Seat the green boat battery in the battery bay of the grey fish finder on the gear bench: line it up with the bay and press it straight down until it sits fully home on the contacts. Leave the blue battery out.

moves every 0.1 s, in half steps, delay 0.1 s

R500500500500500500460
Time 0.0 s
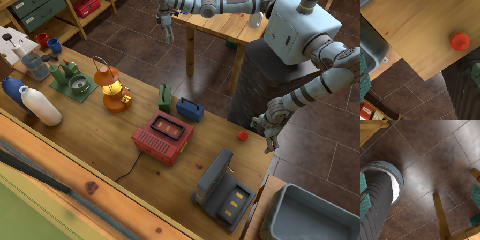C559 R472717528500600500463500593120e531672525 L581720358500600500464500593120e622619364

R500506491496504500460
R499514473488512502460
R499520460480520501460
R497524452478524500460
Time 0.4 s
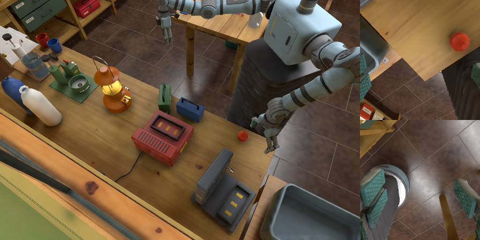C559 R472719524499600494469505595075e531673525 L581720358500600500464500593120e622619364

R497526447475526500478
R499526446473526501500
R501524445473528501500
R502522444474526498500
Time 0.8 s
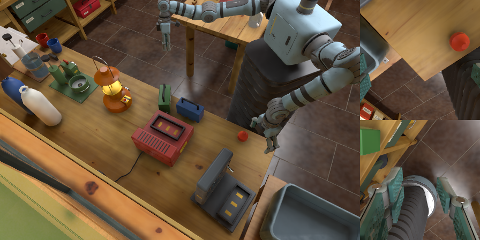C559 R472724512496597477488522597043e533679525 L581720357500600500464500593120e622619364

R502520444473526496500
R504518444474528493500
R507516444474528493500
R507514444474526493500
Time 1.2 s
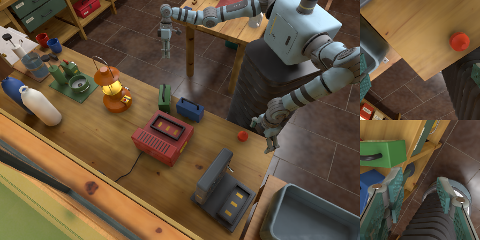C559 R473729500493592461509540591043e535687525 L581720358500600500464500593120e622619364

R505512445475526495500
R507512444474526493500
R508512446472528494500
R508510446472528494500
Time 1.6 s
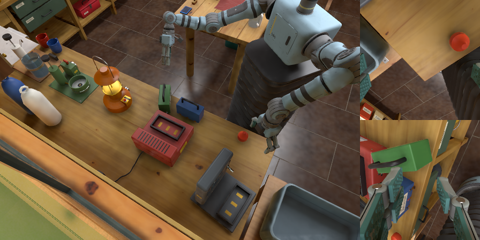C559 R474731489488584447528554579043e538695524 L581720358500600500464500593120e622619364

R508508446474528493500
R509508448474526493500
R510510450475526495500
R508510451475528495500
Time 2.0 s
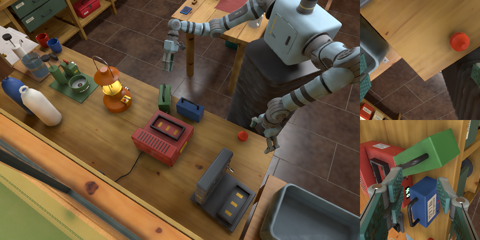C559 R475734477480574436545566561043e544704524 L581720358500600500464500593120e621619364

R506510452475528495500
R506510452475528495500
R505512454476528497500
R504514457478530496500
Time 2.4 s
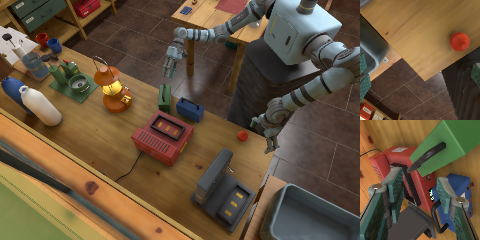C559 R477736467468563429558572537043e551713522 L581720358500600500464500593120e621619364

R504514460478528496500
R502514461478528498500
R501514468483526498500
R499514473486522499500
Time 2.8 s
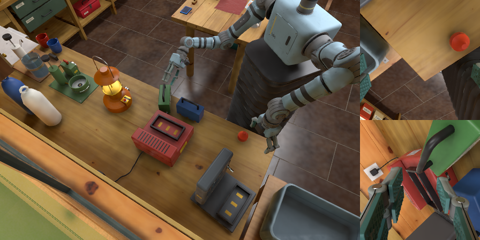C559 R477739458454553428566574513043e559720518 L581720358500600500464500593120e621619364

R500510479488516499500
R501508486491512500500
R501504493496508500500
R501502497
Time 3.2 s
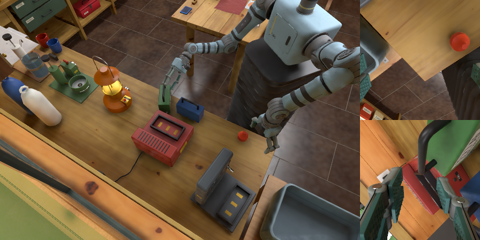C559 R477741454447547430567574499043e564724514 L581720357500600500464500593120e622619364

hold
hold
R486514494500500500487
R472528485500500500481
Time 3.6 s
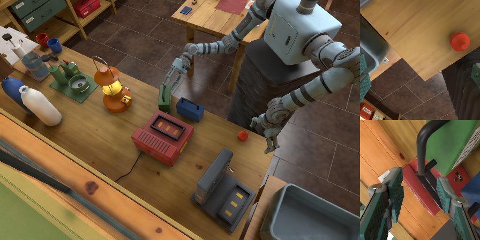C559 R477741454446547430567574499043e564724513 L581720358500600500464500593120e622619364

R466534482
R466534482
R470528486
R479520491
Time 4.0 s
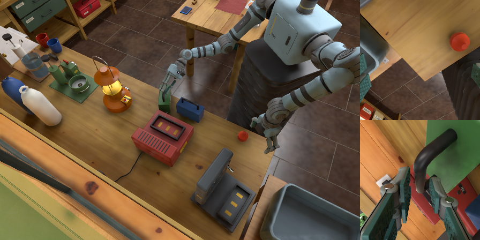C559 R469749450446547430567574499024e559719509 L581720357500600500464500593120e622619364

R491510496
R497502499
hold
R500500500500500500476
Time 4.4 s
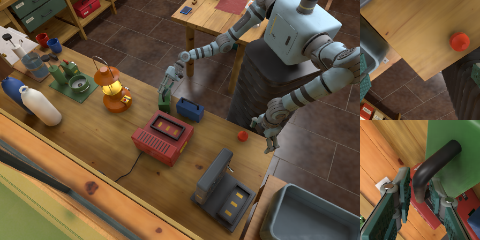C559 R467750449446547430567574499024e556716507 L581720358500600500464500593120e622619364

hold
hold
hold
hold
hold
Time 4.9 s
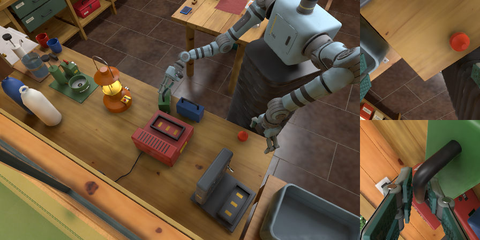C559 R467751449446547430567574499012e555716507 L581720357500600500464500593120e622619364

hold
hold
R502488508
R503476514
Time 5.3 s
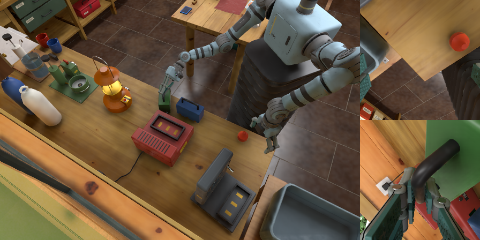C559 R467751449446547430567574498011e556716507 L581720358500600500464500593120e622619364

R501462515
R503456510
R503462505
R503476501
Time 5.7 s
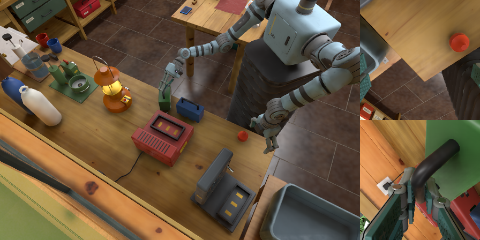C559 R468746451447548431568574499011e556718509 L581721357501600500464500593120e621619364

hold
hold
R497462506500492500500
R493428513499484503500
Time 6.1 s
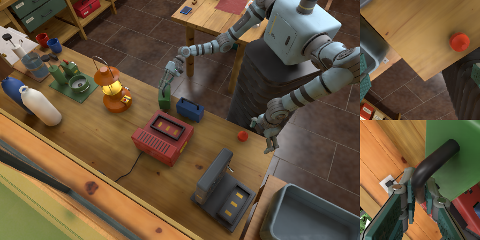C559 R468744451446547430567574499011e556718510 L581721357501600500464500593120e622619364

R494400514499478503500
R500392509497474504500
R506384499497470504500
R515386485497466504500
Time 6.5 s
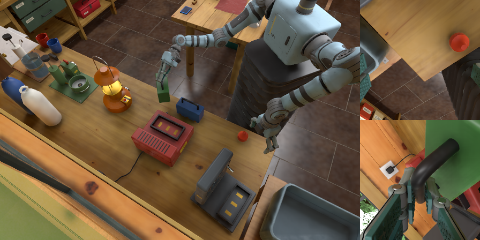C559 R466727454458548423567574509011e548710513 L581721358501600500464500593120e622619364

R529392469499464503500
R538404457498464501500
R551412446496462502500
R558428442496462502500
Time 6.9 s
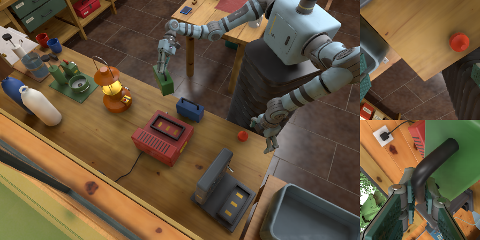C559 R470708449476548415563574524011e539697510 L581721358501600500464501593120e621619364

R567436438498462501500
R572446435498460501500
R575456436499462503500
R581464435498462501500
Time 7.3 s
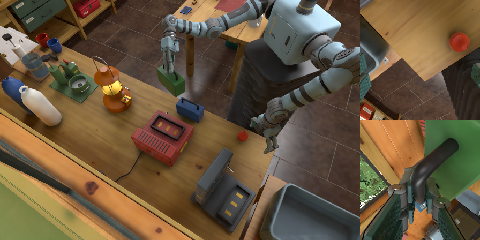C559 R484693434504547412553574542011e537687501 L581721357501600500464501593120e621619364

R584472436498462501500
R588482436498462501500 L505498502501500502460
R591494436498464501500 L507500505503502510460
R593506440498464501500 L509502509507506517460
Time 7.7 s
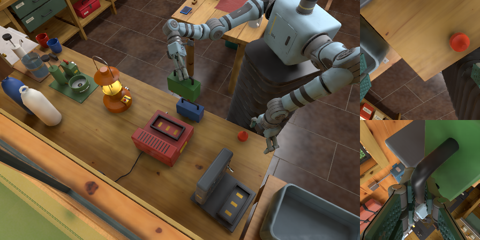C559 R501689420528546416539574554011e538681490 L581721357500600500464500593119e622619364

R595522445497466499500 L509502513509508522460
R591534454497470499500 L509504518510508524460
R587552463497472499500 L507506521510510527472
R579564474497476499500 L504506525510510528500
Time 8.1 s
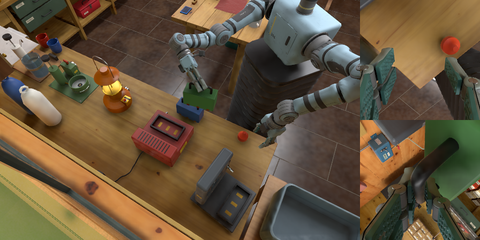C559 R521694407548545425525576561011e544682480 L582721360485599506469489595055e636625356

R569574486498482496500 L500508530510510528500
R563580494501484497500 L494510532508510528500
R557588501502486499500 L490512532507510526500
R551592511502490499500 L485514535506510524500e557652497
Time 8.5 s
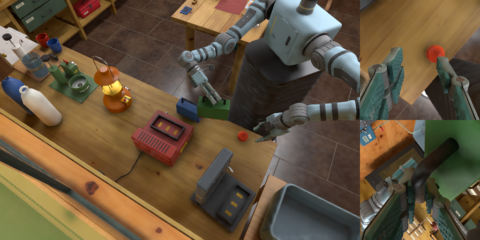C559 R536710402560543432516576562011e551691476 L582723365465593515481477595043e656645349

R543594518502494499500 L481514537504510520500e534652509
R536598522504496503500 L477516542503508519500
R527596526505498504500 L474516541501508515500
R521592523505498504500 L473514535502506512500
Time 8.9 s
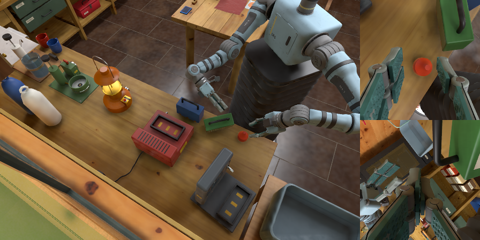C559 R546731405563544436513576564000e559703477 L578727372452585521492472596043e664676351

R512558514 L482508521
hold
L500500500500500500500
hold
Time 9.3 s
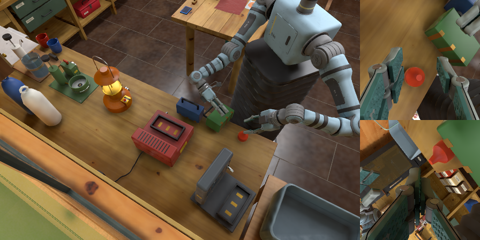C559 R549743408563545437511575565000e561707479 L574729377448582523496471595043e662691355

R501500502500500500500
R499500503500500500512
R492492515493504499500
R483482532485510501536
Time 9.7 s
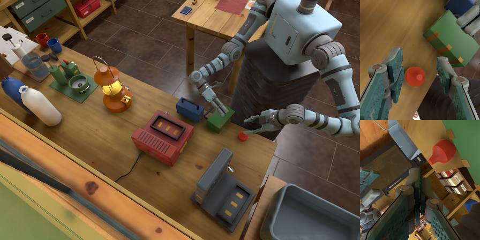C559 R549743408563546437511575565000e561707479 L574729377448582523496471595043e663691355

R477478555476514501500
R476476574471516501536
R481486589471516504500
R491498599471516506540
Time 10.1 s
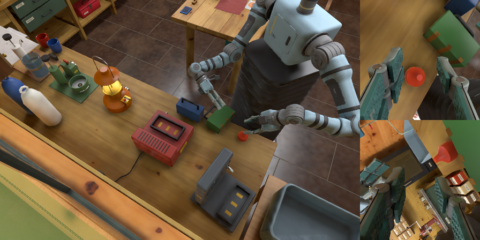C559 R544739419555536425515584552044e566718489 L574729377448582523496470595043e663691355

R504514602473512505537
R513530597476510506500
R521550586477510508500
R528564574476512510500
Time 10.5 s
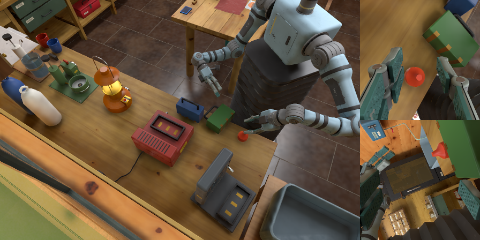C559 R544742440544524414515593534097e575729511 L574729377448582523496470595043e663691355

R528574553476514510500
R525580530477516512500
R521578509480518513500
R515570494483518511500
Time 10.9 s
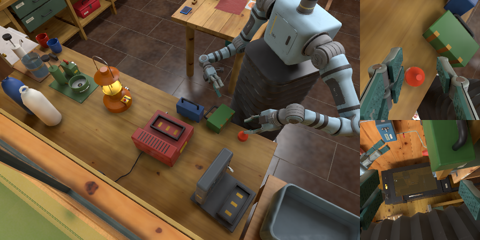C559 R549757452533510406509599514096e585733523 L574729377448582523496471595043e663691355

R510556485488516511500
R508546485492514511500
R504534486495510507500
R503524492498508505500
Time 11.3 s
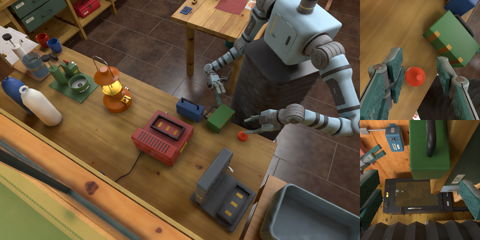C559 R552770450521501402502600501096e587733520 L574729377448582523496471595043e663691355

R502516495
hold
hold
R501500502500500500500
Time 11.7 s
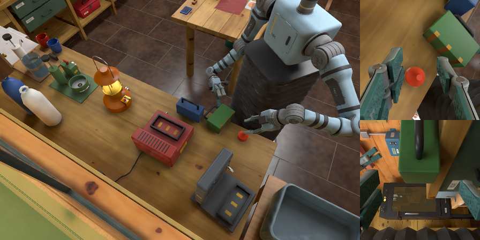C559 R553773448517500402500600500096e586733518 L574729377448582523496471595043e663691355

hold
hold
R500498475
R501498450500498500494
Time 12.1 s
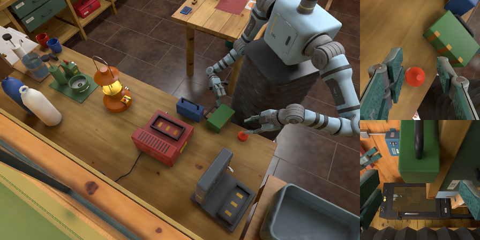C559 R553773448517500402500600500096e586733518 L574729377448582523496471595043e663691355

R502498436
R503500433500500500488
R502500440
R501500450
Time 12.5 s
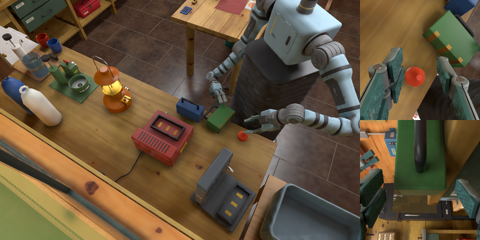C559 R553773436518499402500600499084e583732509 L574729377448582523496471595043e663691355

R500500466
R500500482
hold
R501500497
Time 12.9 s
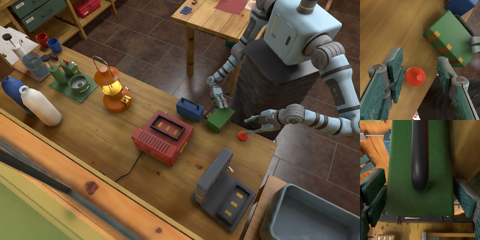C559 R553773428518499402500600499084e580730503 L574729377448582523496471595043e663691355

hold
R500500500500500500460
R501500502500500500460
R501500502500500500460
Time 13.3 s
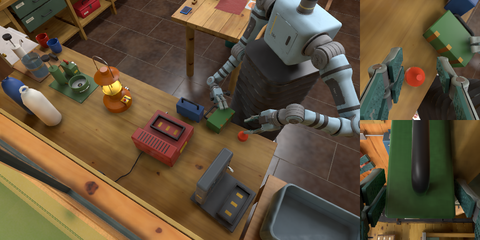C559 R553773427518500402500600499083e580730503 L574729377448582523496471595043e663691355

R500500500500500500460
R498500501500500500490
R498500501500500500490
R498500501500500500490
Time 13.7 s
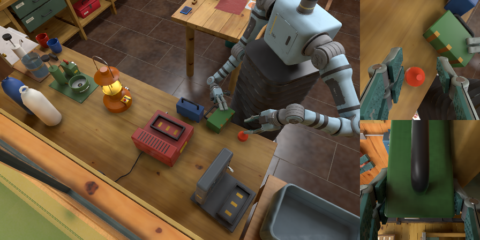C559 R554773428518500402500600500065e580730503 L574729377448582523496471595043e663691355

hold
hold
hold
R504486500
R509470500
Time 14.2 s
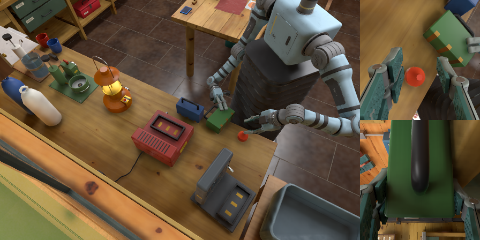C559 R553773428518500402500600500065e580730503 L574729377448582523496471595043e663691355

R509460500
R509456500
R507470501
R504480500
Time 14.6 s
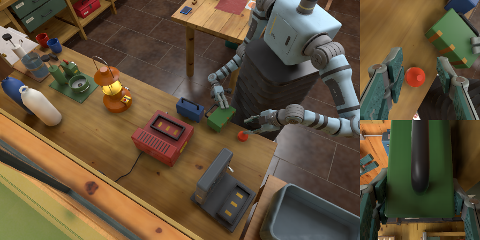C559 R555767427518502402501600502065e590733506 L574729377448582523496470595043e662691355

hold
R500494500496500502500
hold
R503492501 L499496503
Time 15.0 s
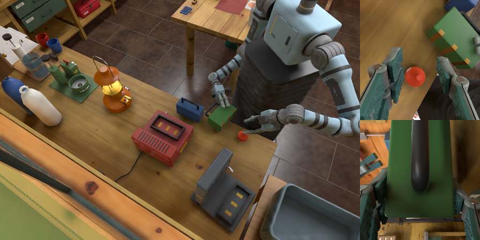C559 R555766427518502402500600502065e591733506 L574729377448582523496471595043e663691355

R506482503499492507500 L483484507499504507500
R509470504503484514500 L464470510501508515500
R502458504502480521500 L447458515501512520500
R496450502501478524500 L439454521502514521500
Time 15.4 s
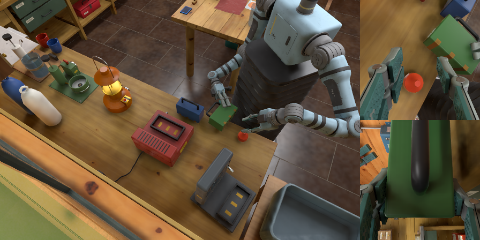C559 R556763428524507403495600506065e591733506 L570725378444579525500470595043e659696356

R487446500505480527500 L431450523503516523500
R479444500506482529500 L430450521502516521500
R474440498504484529500 L432450522502516521500
R466436495505488531500 L432450525502518521500
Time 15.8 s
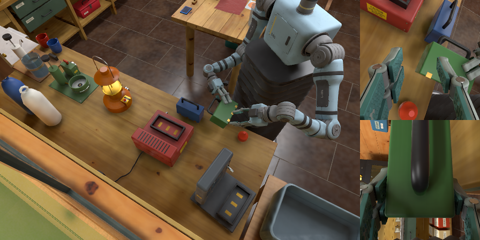C559 R553753428537521409475596512065e587732504 L555715382437570534516469594043e642708362

R462434493503490532500 L432448525501518520500
R457430491502492533500 L432448525501518520500
R451430489500492534500 L433450526500518518500
R446428488495490534500 L433454526499516516500
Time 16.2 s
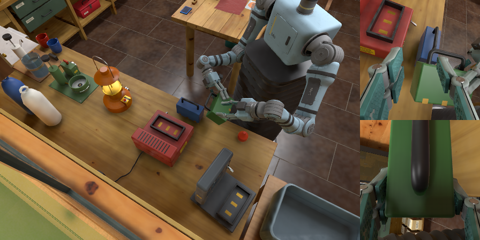C559 R545740426538537415452586516065e578728499 L540705387434560545534471589043e622711369

R441432491492488531500 L433456528499516514500
R435434493489486531500 L433454531499520514500
R436446495488484529500 L435458532498520513500
R439458500487480527500 L435460534495520512500
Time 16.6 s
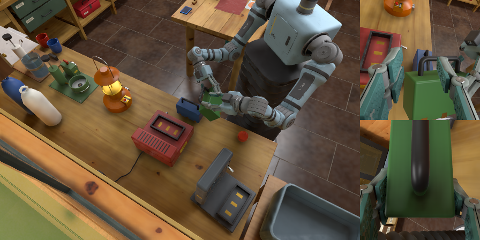C559 R532726424537544418431572508065e564719494 L525695393436553555551475583043e602706377

R445468502489478526500 L435464539493522508500
R450480504492480527500 L437470540490522507500
R458486506495480530500 L445478542487524505500
R466492509499480528500 L457486543485522501500
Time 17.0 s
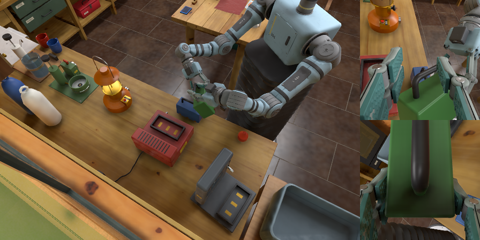C559 R520720424543548423419558491065e550704492 L510687402444552564566482573043e586694385

R472494510501480529500 L470494541483522498500
R473496512503480528500 L479500538479520495500
R475496513503482528500 L490506532478518493500
R474496516503484528500 L497510529478516493500
